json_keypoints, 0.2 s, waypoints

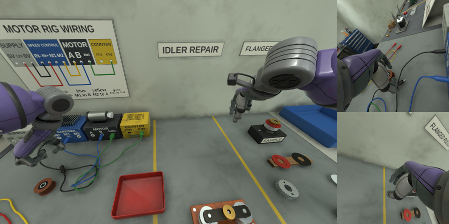R 456 -309 193, 0 0 -100, 87 -50 0, 26, tips 15 26 124, 23 67 125, 6 67 125, -10 40 66. L 479 354 78, 0 0 -100, 59 -80 0, 18, tips 17 -23 107, 17 -69 108, 6 -44 74, -10 -40 66. Base. Camera 183 -16 443, 79 -15 -59, -18 -98 0
{"right": {"points": [456.2, -308.3, 312.8, 435.7, -297.1, 192.8, 475.9, -320.3, 192.8], "thumb": [15.1, 25.7, 124.3], "index": [23.3, 66.9, 124.8], "middle": [6.1, 67.2, 125.2], "ring": [-10.0, 40.3, 66.2]}, "left": {"points": [478.5, 353.0, 198.0, 490.0, 338.2, 77.9, 467.3, 368.8, 78.1], "thumb": [16.6, -23.4, 106.5], "index": [17.1, -69.2, 107.7], "middle": [6.1, -43.7, 74.3], "ring": [-10.4, -40.5, 65.7]}, "base": [0.0, 0.0, 0.000]}

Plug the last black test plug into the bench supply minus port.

{"right": {"points": [456.3, -307.8, 312.6, 435.8, -296.6, 192.6, 475.9, -319.7, 192.6], "thumb": [15.1, 26.1, 124.2], "index": [23.3, 66.8, 124.8], "middle": [7.0, 67.7, 125.2], "ring": [-10.0, 40.1, 65.9]}, "left": {"points": [478.1, 346.5, 192.9, 488.8, 332.4, 73.0, 467.2, 359.5, 72.9], "thumb": [16.7, -24.6, 106.6], "index": [17.2, -65.2, 107.1], "middle": [6.1, -43.8, 74.3]}, "base": [0.1, 1.1, 0.001]}
